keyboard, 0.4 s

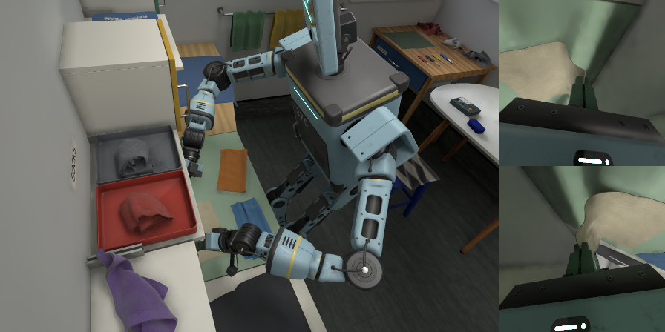R -160 898 635, -14 50 -85, 73 64 26, 2. L -77 911 442, -71 67 21, -71 -66 -27, 2. Base. Camera 1012, 7 75 66, 100 -10 0

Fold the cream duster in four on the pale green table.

R> d28 f11 w10 i3 e1 l3 x2 L> d26 f11 w9 i1 l2 x2
